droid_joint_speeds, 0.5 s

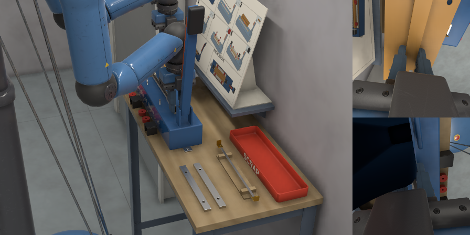R joints -24 -3 102 0 -99 124, 389 -77 91, 0 0 -100, -99 17 0, 20. L joints -4 11 96 0 -107 -96, 500 188 149, 0 0 -100, -99 17 0, 20. Torso joints 819. Base. Camera -326 -1362 974, 41 74 -53, 88 -48 0

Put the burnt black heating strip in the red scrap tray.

[0.00, 0.00, 0.00, 0.00, 0.00, 0.00, 1.00, 0.00, 0.00, 0.00, 0.00, 0.00, 0.00, 0.90, 0.000, 0.000, 0.000, 0.000]
